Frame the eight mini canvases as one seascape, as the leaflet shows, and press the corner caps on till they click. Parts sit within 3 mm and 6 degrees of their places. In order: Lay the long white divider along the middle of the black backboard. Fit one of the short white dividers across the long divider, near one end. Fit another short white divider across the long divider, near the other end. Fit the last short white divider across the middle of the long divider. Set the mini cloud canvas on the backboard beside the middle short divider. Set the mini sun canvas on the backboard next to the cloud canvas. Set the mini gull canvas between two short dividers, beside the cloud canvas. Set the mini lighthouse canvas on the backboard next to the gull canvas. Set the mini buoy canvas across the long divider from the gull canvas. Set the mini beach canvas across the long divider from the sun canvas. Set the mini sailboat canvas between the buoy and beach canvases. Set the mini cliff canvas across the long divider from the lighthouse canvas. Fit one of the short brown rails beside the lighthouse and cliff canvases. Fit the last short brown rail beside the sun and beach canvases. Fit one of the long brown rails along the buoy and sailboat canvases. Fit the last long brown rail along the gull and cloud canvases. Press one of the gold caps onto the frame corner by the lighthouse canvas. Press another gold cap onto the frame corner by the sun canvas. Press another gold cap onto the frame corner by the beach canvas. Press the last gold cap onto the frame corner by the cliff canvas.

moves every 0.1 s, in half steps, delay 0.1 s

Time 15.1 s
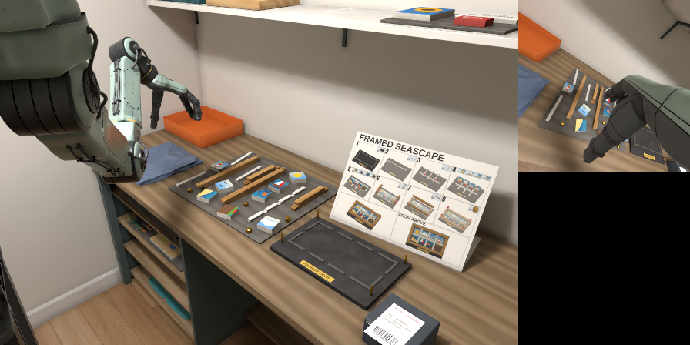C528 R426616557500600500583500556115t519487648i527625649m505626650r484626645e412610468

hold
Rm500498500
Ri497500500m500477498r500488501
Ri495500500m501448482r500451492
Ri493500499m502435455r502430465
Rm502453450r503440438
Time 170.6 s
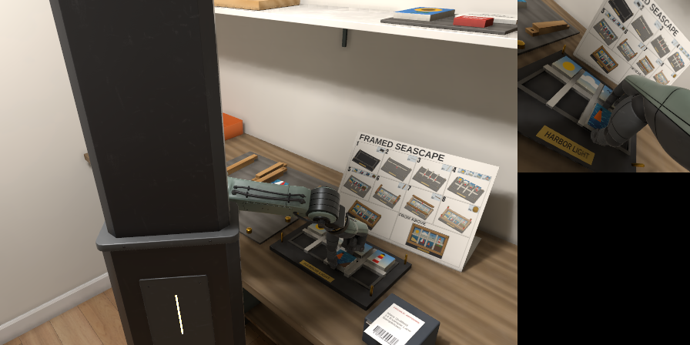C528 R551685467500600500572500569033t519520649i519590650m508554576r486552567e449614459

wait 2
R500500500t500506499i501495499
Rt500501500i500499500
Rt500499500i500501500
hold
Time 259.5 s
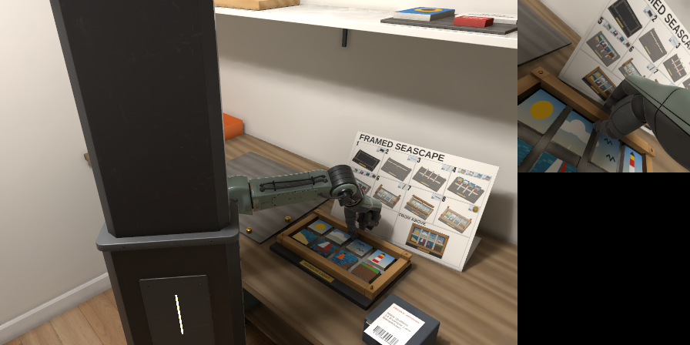C528 R568685494503600499572498569007t520538649i521574650m508554575r487552567e462625460

Rt501507498i501492498
R500498500t500502499i500497499
Rt500499500i500501500
hold
Rt500499500i500501500
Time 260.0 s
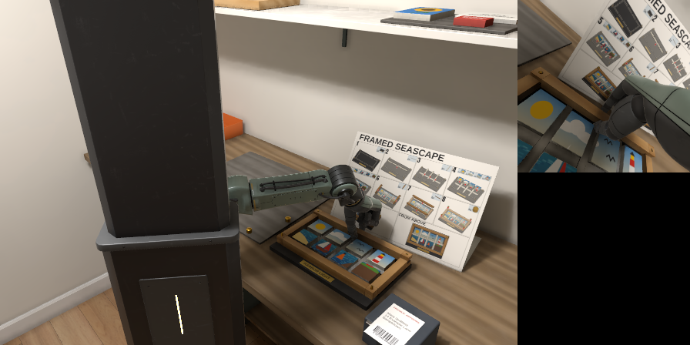C528 R568685494503600499572498569008t520537649i521575650m508554575r487552567e462625460

Ri500501500
R498492501t501497500i500503500
R498484501t500494500i499504500m500499503r500498503
R500478500t500495500i499503500m500499507r500497507
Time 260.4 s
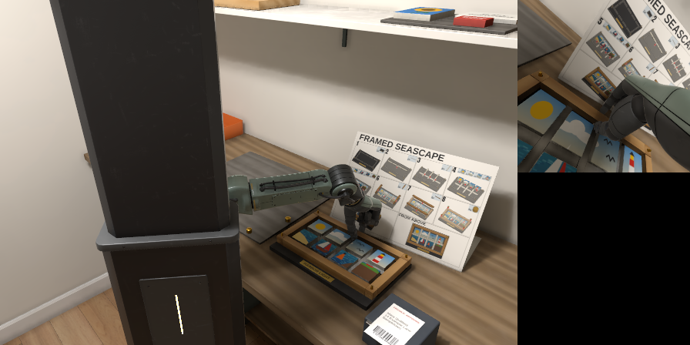C528 R568684494503600499572498569011t519536649i521577651m508554575r487552567e462625460

R500476500t500498500m500501509r500497508
R500480500m500500508r500498508
R500484500t500501500m499501505r500499506
R502490499
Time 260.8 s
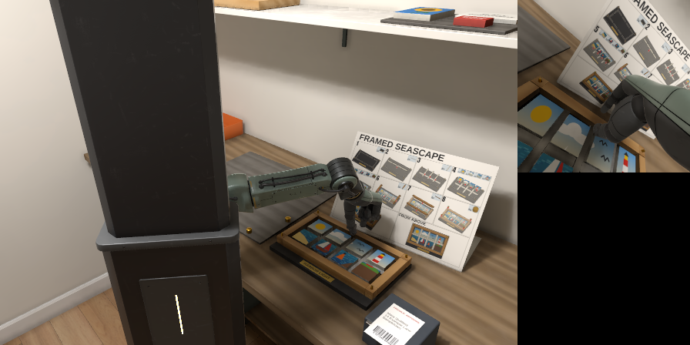C528 R567680495503600500572498569016t520532649i520581651m508553584r487549576e462625460

Rm500500503
R500500500
Rm500500502
Rm500500501
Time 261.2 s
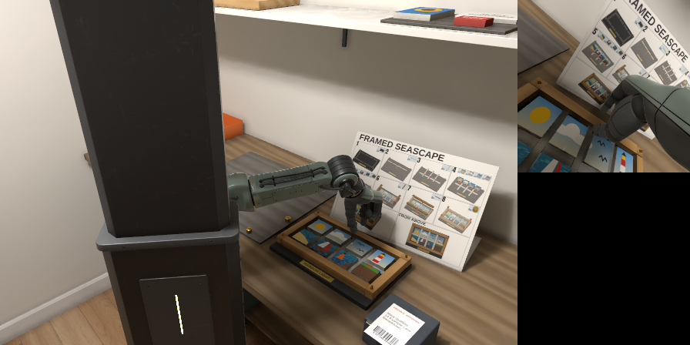C528 R568678494503600499572498569015t520532649i520581651m508553588r487548579e462625460

Rt500495501i500506501
Rt500482502i499520502m500500501
Rt500466501i499533500
Rt500463498i500533497
Rt500473497i500525496
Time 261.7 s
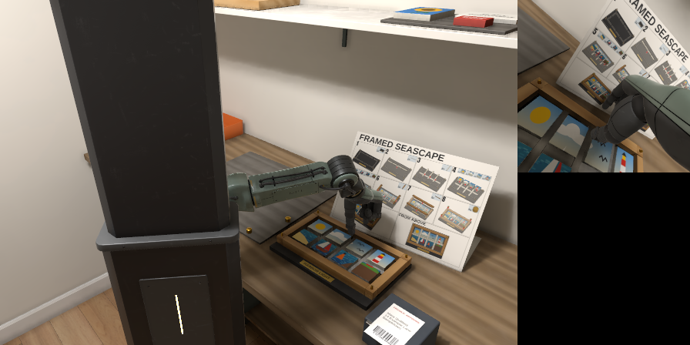C528 R567678494503600499572498569042t519515651i519600653m508553589r487548579e462625460

Rt500485497
hold
hold
hold
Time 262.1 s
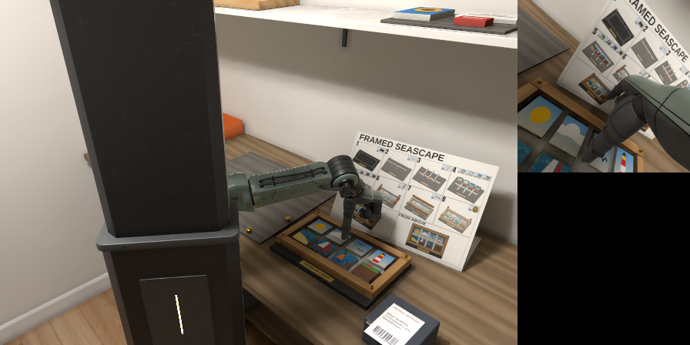C528 R567678494503600499572498569083t519487648i519625648m508553589r487548579e462625460

R484496509500496500500t500502501i500493502
R467492519500490500500t500505501i500489502
R446494531500484500500t500509501i500487501
R428496543501478502500t500511501i500489500
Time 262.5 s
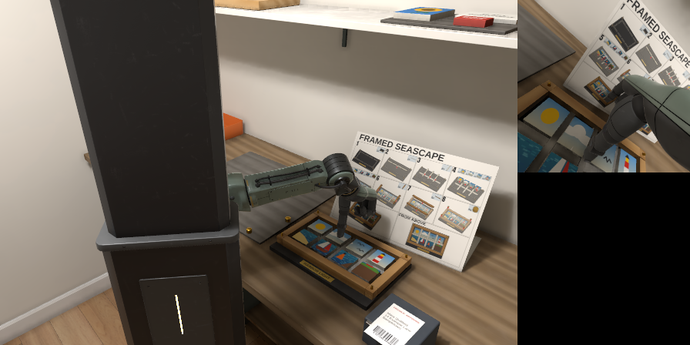C528 R563677497504600499568498573076t519489648i519616650m508553589r487548579e459626460

R416498550501474502500t500510501i500490500
R410498552499474503500t500507499i500490498
R408500553500474504500t500505498i500489492
R409502554502472503500t500507499i501490487
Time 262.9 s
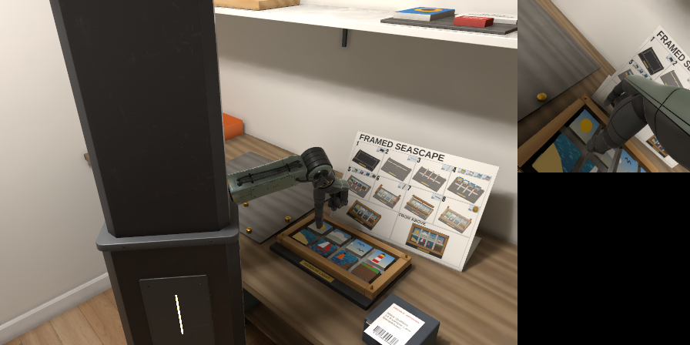C528 R543677508502600499553499585056t520502649i519602649m508553589r487548579e449626459

R409506554502472503500t500508500i502491484
R411512551502474503500t500509495i502491488
R425522543501478502500t501511488i502491494
R445530533501482502500t502512482i502490498
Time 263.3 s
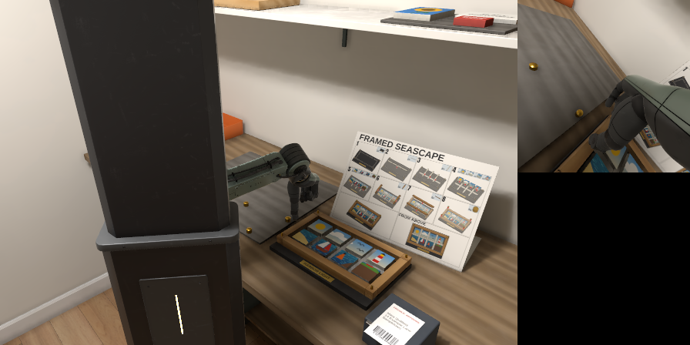C528 R524679519501600500535500594039t520513646i522588631m508553589r487548579e440625454

R468530521501490502500t502510485i501495500
R486526508501496502500t501509491i500496500
R495514503t501509497
Rt500503501
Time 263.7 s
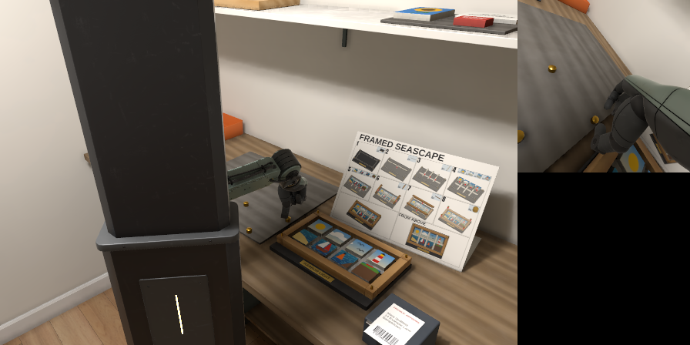C528 R517685523501600500529500596022t522526629i523581631m508553589r487548579e437625452

R500500500t500498500i501497499m500499499r500500499
Rt500499500i500500499m500499500r500500501
R500502500t500504499
R501520502i500501500m500500501r500500501
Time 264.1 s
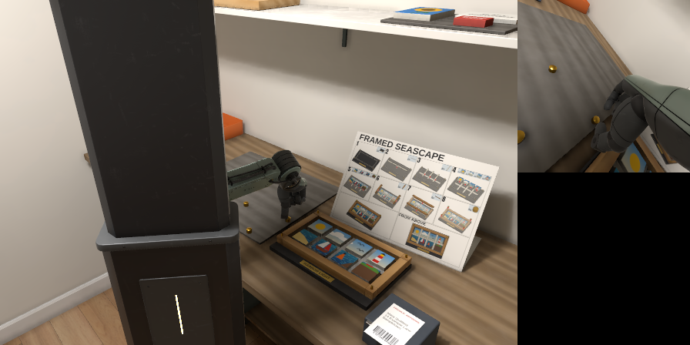C528 R517685523501600500529500596019t522528629i523579630m508552589r487548579e437625452

R501538502t500501499i500499500
R501540502t500501499i500497500m500500498r500500498
R500532500501500502500t500502500i500499501m500501500r500501500
R499522498t500504501i500496501
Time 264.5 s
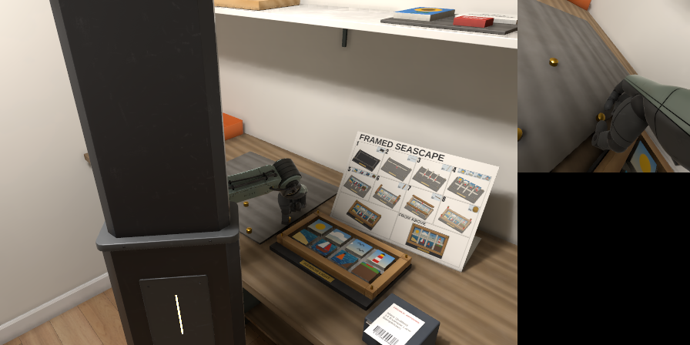C528 R517692524500600500529500596015t522531628i523578630m508552588r487548579e438625453

R500514500t500504500i501496500m500500501r500500501
R500506500t500504500i501495500
Rt500503500i501495500
Rt500503500i500495500
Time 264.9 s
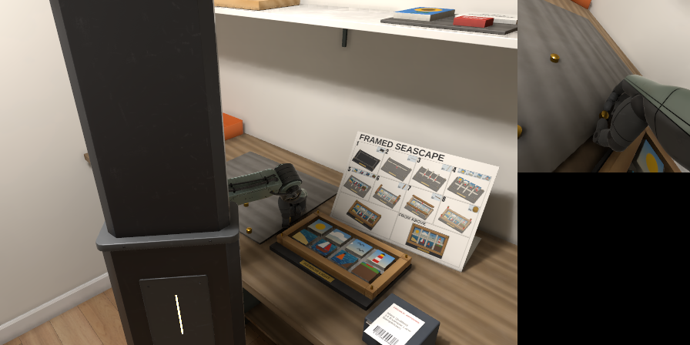C528 R518695523500600500529500596008t522536629i524574631m508552589r487548580e439625453

Rt500503500i500495500
Rt500499499i500499499
Rt500501498i501498498m500500499r500500498
Rt500504497i501496497m500500496r500500496
Ri501495498
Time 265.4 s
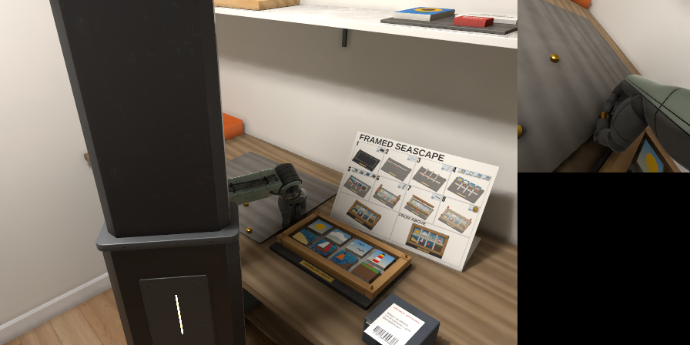C528 R518695523500600500529500596006t522536628i524571630m508552589r487548580e439625453

R500496500t501505499i501495498m500500496r500500496
R500482500i501494498m500500496r500500497
R503466498t501505499m500500496r500500497
R515450489500504500500t500506498m500500496r500501497
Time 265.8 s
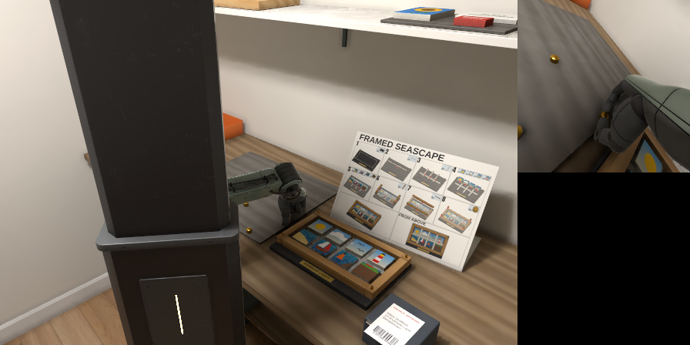C528 R518693523500600501529500596004t522538628i525570630m508552584r487549574e438625453

R532444475500508500500m500500496r500501497
R555456459500514500500
R573476447498518501500t501506498m500500497r500501497
R581490440498520501500
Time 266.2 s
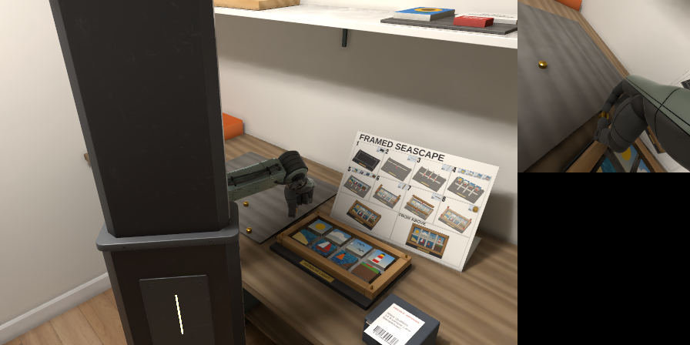C528 R525683518500600501535499594004t522538628i525570630m508552579r487549571e439625455

R583498439498522501500m500501498r500501498
R581500440497522499500r500501498
R583500439499522498500
R583500439499520498500
